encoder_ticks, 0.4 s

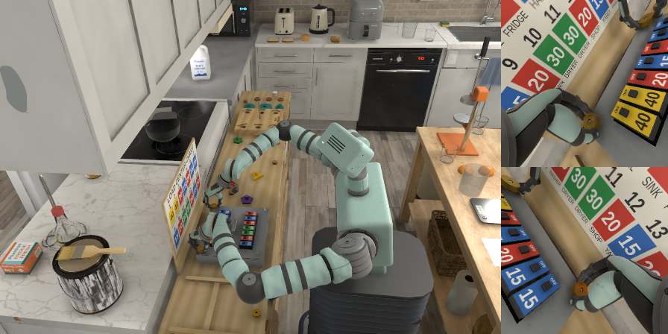R joints 94 63 -89 94 82 -53 64, 619 -185 911, 0 0 -100, 97 26 0, 24, tips 13 20 105, 20 55 106, 5 58 106. L joints 82 42 -65 88 76 -78 71, 616 58 912, 0 0 -100, -95 32 0, 24, tips 13 -20 104, 20 -57 106, 6 -56 105. Torso joints 206. Base. Camera 231 1020 2012, 15 -80 -58, -99 -15 -4
3117,2760,1031,3120,2978,1442,2779,24,13,20,105,20,55,106,5,58,106,2981,2522,1313,3051,2912,1165,2852,24,13,-20,104,20,-57,106,6,-56,105,206,0,0,2048

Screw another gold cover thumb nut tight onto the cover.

3117,2760,1031,3121,2978,1441,2780,6,15,45,96,19,43,101,5,46,101,2981,2523,1313,3053,2912,1165,2852,5,15,-45,96,19,-43,102,5,-44,100,206,0,0,2048
